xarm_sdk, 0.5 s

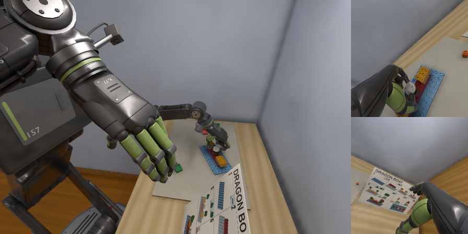R 463 -58 438, 0 0 -100, 100 0 0, 96, tips 15 -12 123, 21 106 124, 4 106 125, -13 107 122, -28 104 102. L 531 415 63, 0 -1 -100, -98 -17 0, 17, tips 17 -23 107, 18 -64 108, 6 -45 62, -10 -43 56, -22 -42 51. Base. Camera 611 -230 648, -35 77 -54, 91 41 -1
right.set_servo_cartesian([463.4, -58.3, 437.8, -179.8, 0.1, 90.0])
right.set_gripper_position(850)
right.move_thumb(14.9, -12.0, 123.1)
right.move_index(21.1, 105.6, 124.2)
right.move_middle(3.9, 106.3, 125.3)
right.move_ring(-12.5, 106.7, 121.6)
right.move_little(-28.2, 104.4, 102.2)
left.set_servo_cartesian([530.7, 414.6, 63.5, -180.0, -0.8, -80.0])
left.set_gripper_position(151)
left.move_thumb(16.8, -22.9, 106.6)
left.move_index(17.8, -64.5, 107.7)
left.move_middle(6.1, -45.4, 62.5)
left.move_ring(-10.2, -43.3, 55.6)
left.move_little(-22.0, -41.5, 51.2)
base.move(0.0, 0.0, 0.0)

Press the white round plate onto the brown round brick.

right.set_servo_cartesian([463.3, -58.3, 437.9, -179.8, 0.0, 90.0])
left.set_servo_cartesian([530.6, 415.4, 56.5, -180.1, -0.8, -77.4])
left.set_gripper_position(13)
left.move_thumb(16.5, -25.2, 105.0)
left.move_index(19.0, -57.6, 104.7)
left.move_middle(6.2, -44.6, 63.2)
left.move_ring(-10.3, -43.6, 55.4)
left.move_little(-21.3, -40.6, 52.0)
base.move(0.1, -0.1, 0.0)
